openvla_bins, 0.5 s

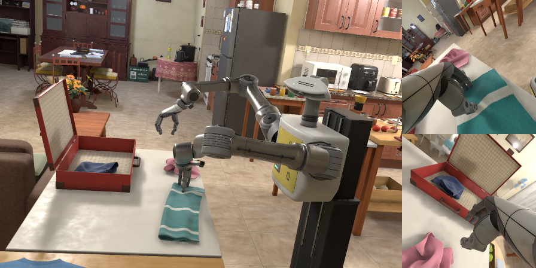R -174 -11 1950, -11 95 29, -99 -7 -13, 44, tips 14 21 134, 25 81 135, 7 81 135, -11 81 131. L -73 239 1742, -11 95 30, -8 29 -95, 39, tips 14 -23 134, 25 -78 135, 7 -78 135, -11 -79 131. Base. Camera 762, 11 -95 -29

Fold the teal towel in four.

128 128 128 128 128 128 106 128 128 128 128 128 128 128 128 128 128 128 128 128 134 130 129 128 129 99 128 128 128 128 128 128 127 127 129 128 128 128 128 128 128
